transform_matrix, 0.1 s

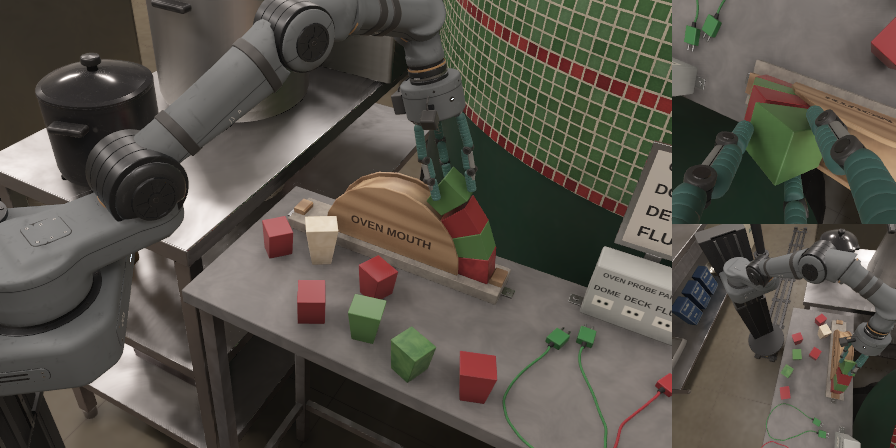R 701 239 200, 26 -22 -94, -91 -38 -16, 57. Base. Camera 319 -624 819, 16 77 -62, 98 -17 3
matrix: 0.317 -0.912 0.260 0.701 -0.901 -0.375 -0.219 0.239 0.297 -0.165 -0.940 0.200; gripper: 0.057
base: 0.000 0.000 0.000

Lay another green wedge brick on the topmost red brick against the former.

matrix: 0.317 -0.912 0.260 0.700 -0.901 -0.375 -0.218 0.240 0.296 -0.165 -0.941 0.196; gripper: 0.046
